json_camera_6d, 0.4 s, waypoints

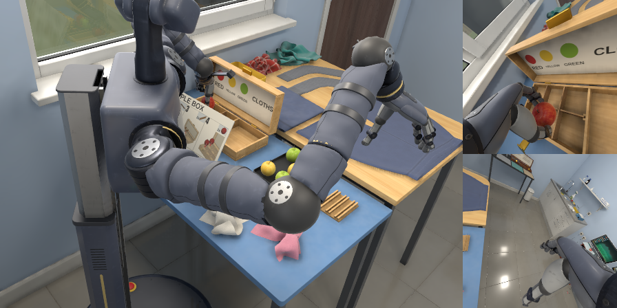R 343 -28 952, -7 80 60, 99 0 11, 96, tips 15 -12 123, 21 106 124, 4 106 125, -13 107 122, -28 104 102. L -94 -217 1818, -7 80 60, -5 60 -80, 48, tips 15 -14 124, 24 -77 126, 6 -76 125, -10 -43 56, -22 -42 51. Base. Camera 1061, 7 -80 -60
{"right": {"position": [0.343, -0.028, 0.952], "rotation": [-0.087, -0.604, 0.792, 0.994, 0.004, 0.112], "gripper": 0.096, "thumb": [0.015, -0.012, 0.123], "index": [0.021, 0.106, 0.124], "middle": [0.004, 0.106, 0.125], "ring": [-0.013, 0.107, 0.122], "little": [-0.028, 0.104, 0.102]}, "left": {"position": [-0.094, -0.217, 1.818], "rotation": [0.996, 0.088, 0.000, -0.053, 0.599, -0.799], "gripper": 0.048, "thumb": [0.015, -0.014, 0.124], "index": [0.024, -0.077, 0.126], "middle": [0.006, -0.076, 0.125], "ring": [-0.010, -0.043, 0.056], "little": [-0.022, -0.042, 0.051]}, "base": [0.000, 0.000, 0.000]}

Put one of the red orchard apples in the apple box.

{"right": {"position": [0.343, -0.028, 0.952], "rotation": [-0.087, -0.604, 0.792, 0.994, 0.004, 0.112], "gripper": 0.096, "thumb": [0.015, -0.012, 0.123], "index": [0.021, 0.106, 0.124], "middle": [0.004, 0.106, 0.125], "ring": [-0.013, 0.107, 0.122], "little": [-0.028, 0.104, 0.102]}, "left": {"position": [-0.128, -0.247, 1.863], "rotation": [0.996, 0.088, 0.002, -0.052, 0.600, -0.798], "gripper": 0.033, "thumb": [0.016, -0.026, 0.124], "index": [0.023, -0.071, 0.125], "middle": [0.006, -0.071, 0.124], "ring": [-0.011, -0.043, 0.055], "little": [-0.022, -0.042, 0.051]}, "base": [0.000, 0.000, 0.000]}
